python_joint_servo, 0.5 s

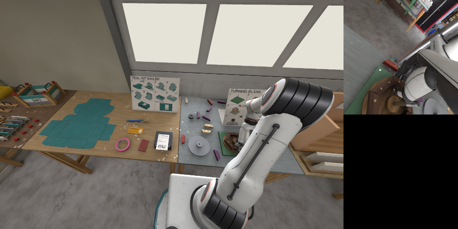R joints 30 32 105 -40 91 129, 398 -264 67, 4 8 -100, -100 2 -4, 17, tips 22 47 176, 34 85 178, 9 86 178, -14 60 80, -31 60 72. Torso joints 576. Base. Camera 19 162 799, 65 6 -76, 9 -100 0
arm.servo_j([0.523, 0.557, 1.827, -0.699, 1.592, 2.259])
arm.gripper.move(0.017)
arm.move_thumb(0.022, 0.047, 0.176)
arm.move_index(0.034, 0.085, 0.178)
arm.move_middle(0.009, 0.086, 0.178)
arm.move_ring(-0.014, 0.060, 0.080)
arm.move_little(-0.031, 0.060, 0.072)
torso.move(0.576)
base.move(0.000, 0.000, 0.000)

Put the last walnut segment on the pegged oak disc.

arm.servo_j([0.523, 0.576, 1.829, -0.689, 1.564, 2.274])
arm.gripper.move(0.002)
arm.move_thumb(0.022, 0.059, 0.173)
arm.move_index(0.033, 0.079, 0.176)
arm.move_middle(0.009, 0.079, 0.175)
arm.move_ring(-0.014, 0.060, 0.079)
